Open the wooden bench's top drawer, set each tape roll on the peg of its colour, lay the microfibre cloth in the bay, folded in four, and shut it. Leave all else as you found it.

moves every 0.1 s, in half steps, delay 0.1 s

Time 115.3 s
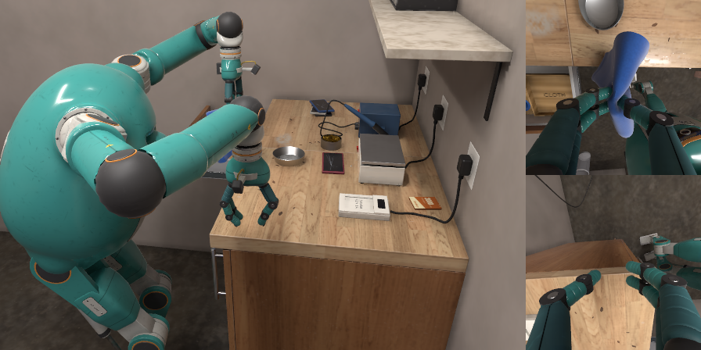C528 R492634448500600500402500518034t500474645i512525646m488526646e456575382 L477612563501600492481493402004t500512645i512491646m488491646e451573632

L457510592e372484559
L459514592498500499500
L461518591498500499500
L462526589498498501500
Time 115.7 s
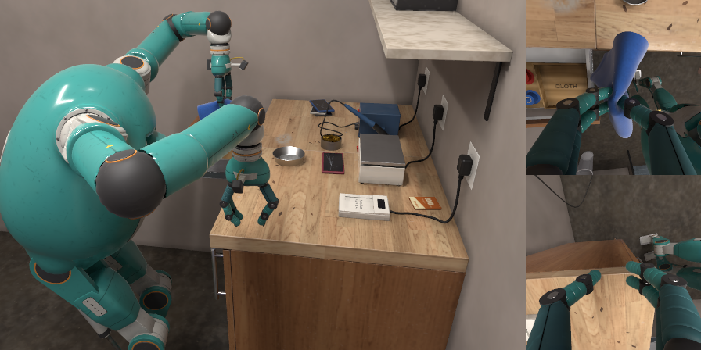C528 R492633448500600500402500518034t500474645i512525646m488526646e456575382 L468614583501600491481491402004t500512645i512491646m488491646e424569644

L462534587498498501500
L462540587498498501500
L466546582497498503500
L469550579
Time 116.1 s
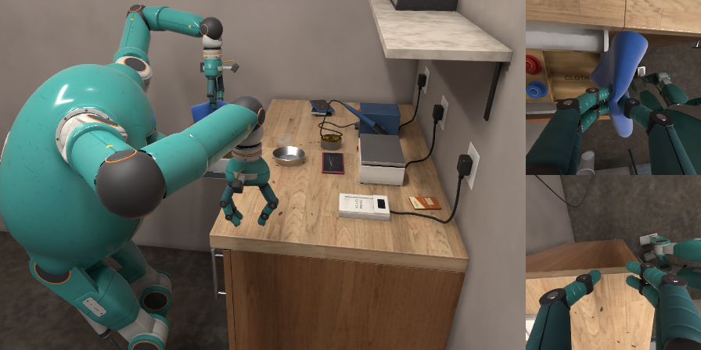C528 R492633448500600500402500518034t500474645i512525646m488526646e456575382 L459622602500599488483488402004t500512646i512491646m488491646e396561644

L476546566498500501500
L484540554499498502500
L492526537499498502500
L498516524
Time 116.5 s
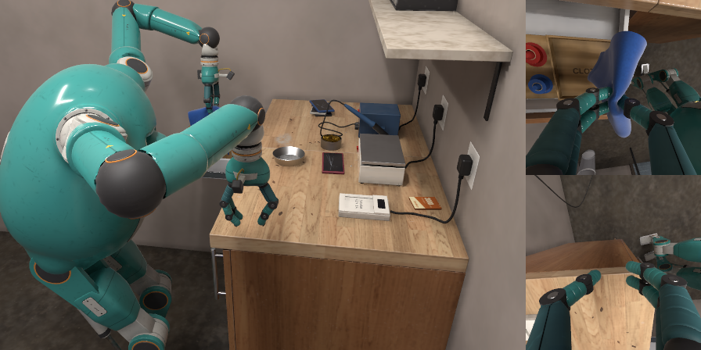C528 R492634448500600500402500518034t500474645i512525646m488526646e456575382 L454632615498599486484486402003t500512646i512491646m488491646e385556640

L501506511
hold
L500500500
hold
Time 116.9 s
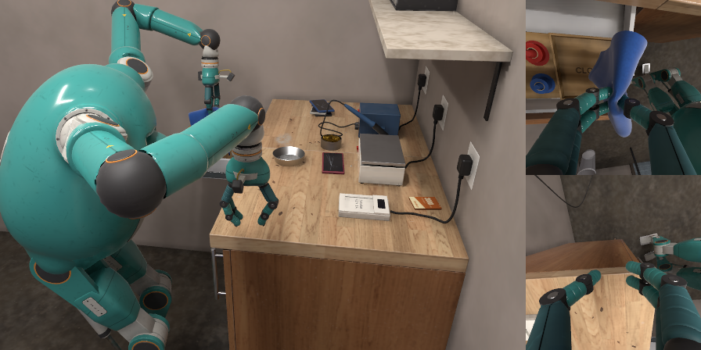C528 R492634448500600500402500518034t500474645i512525646m488526646e456575382 L454633617498599486484486402003t500512646i512492646m488491646e385556640

hold
hold
hold
L501510498
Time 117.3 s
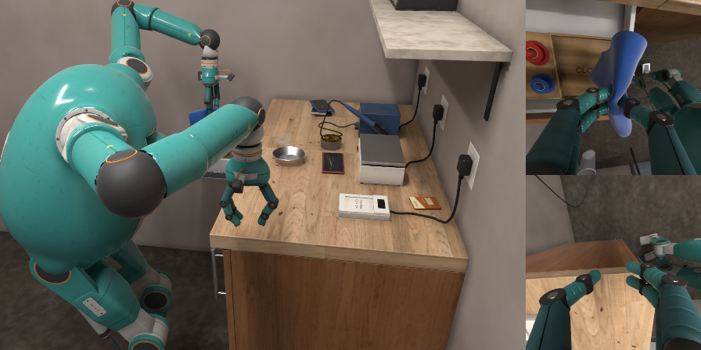C528 R492634448500600500402500518034t500474645i512525646m488526646e456575382 L454633617498599486484486402003t500512646i512492646m488491646e385556640

L499524496
L499540489499500502500
L496552482498500501500
L496552470496500501500
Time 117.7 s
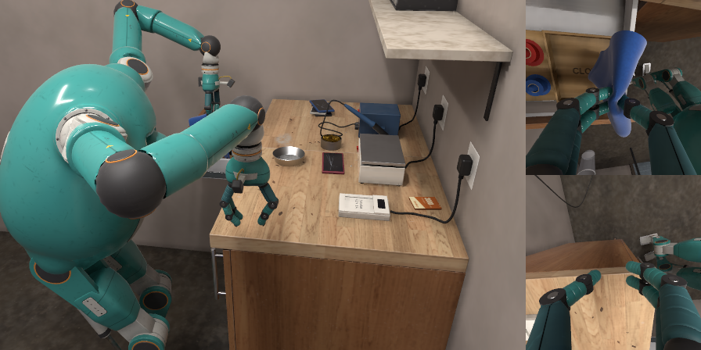C528 R492634448500600500402500518034t500474645i512525646m488526646e456575382 L454639615497599486484486402003t500512646i512492646m488491646e387557640

L495546465494500500500
L497546487494500500500
L502548517494500500500
L506550541
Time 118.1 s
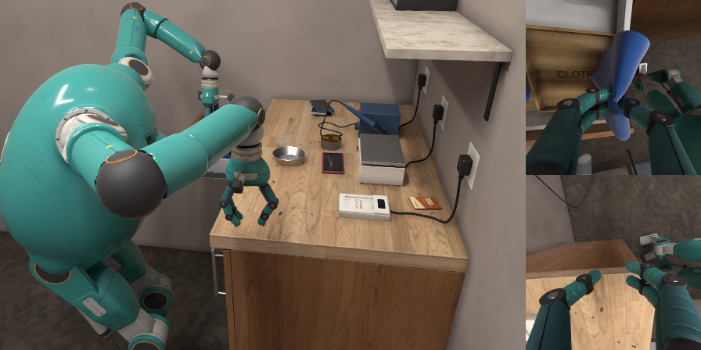C528 R492634448500600500402500518034t500474645i512525646m488526646e456575382 L453650611497598482484481403003t500512646i512492646m488492646e391559642

L509554552498498499500
L509556558498500499500
L509554558498500499500
L510552556498500499500
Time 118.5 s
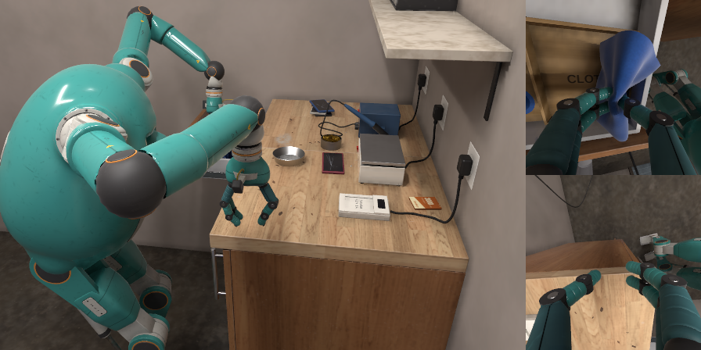C528 R492634448500600500402500518034t500474645i512525646m488526646e456575382 L455662622496598479484479403003t500512646i512492646m488492646e395562644

L508552554498500501500
L507544550
L506538545
L506534541
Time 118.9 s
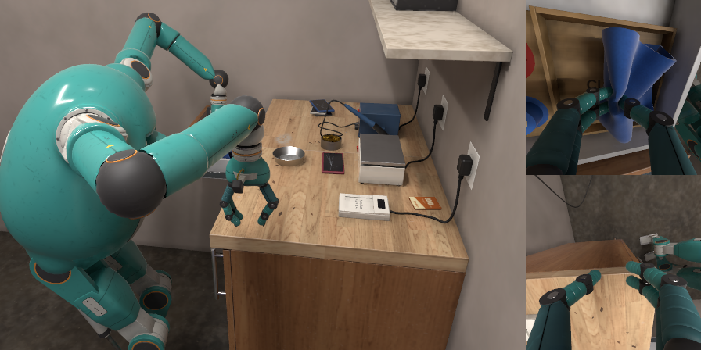C528 R492634448500600500402500518034t500474645i512525646m488526646e456575382 L457672634496597478485477404003t500512646i512492646m488492646e401568647

L506534539
L506528533
L504518522t500477487
L501508511t500484491i500510495m500509495
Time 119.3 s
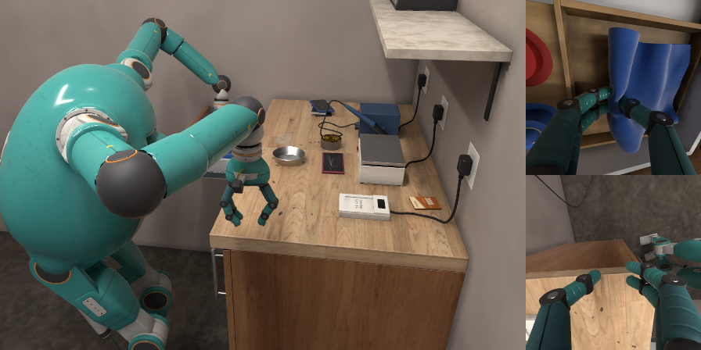C528 R492634448500600500402500518034t500474645i512525646m488526646e456575382 L458679641496597478485477404003t500512646i512492646m488492646e404572648

L501504504t500498497i500497499m500497499
Lt500508500i500488501m500488501
Lt500510500i500487501m500487501
Lt500510501i500488501m500488501
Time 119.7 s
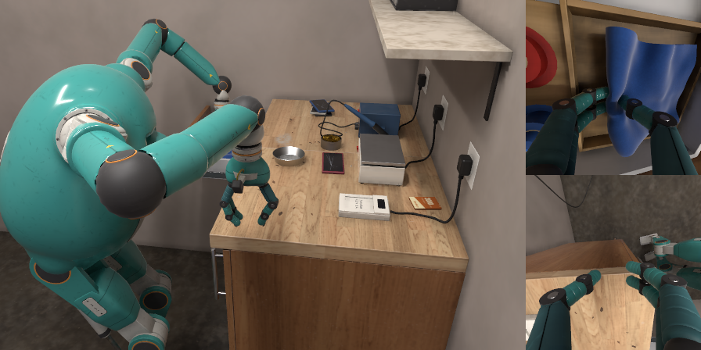C528 R492634448500600500402500518034t500474645i512525646m488526646e456575382 L458679642496597478485477404014t500516645i512485646m488485646e405573648

Lt500505500i500495500m500495500
Lt500501500i500499500m500499500
L500498500t500504500i500496500m500496500
L499496502502500499500t500511500i500489500m500489500
